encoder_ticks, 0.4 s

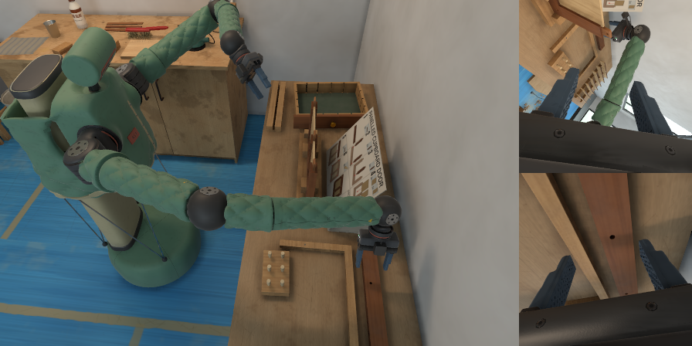R joints 104 32 -122 47 97 -86 107, 1032 -529 94, -4 -33 -94, 100 -9 -1, 74. L joints 113 45 -85 123 -102 46 -39, 682 -30 406, 54 -69 -48, 41 -29 87, 60. Torso joints 499. Base. Camera 722 -1029 1096, -4 66 -75, 100 3 -3
3233,2416,655,2583,3152,1069,3260,74,3330,2556,1077,3453,889,2572,1599,60,499,0,0,2048

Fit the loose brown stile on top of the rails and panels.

3215,2394,660,2539,3146,1077,3240,74,3330,2555,1077,3453,888,2572,1599,60,499,0,0,2048
